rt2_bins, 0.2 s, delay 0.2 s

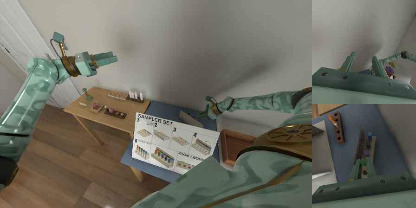R 376 -523 113, 46 35 -82, 59 -81 -1, 15. L 566 -84 537, 7 -100 3, -100 -7 5, 50. Base. Head -28 45. Camera 108 -39 698, 62 -33 -71, -47 -88 0

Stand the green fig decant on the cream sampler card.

0 128 128 124 128 128 128 234 128 128 128 128 128 128 138 128 128 128 128 128
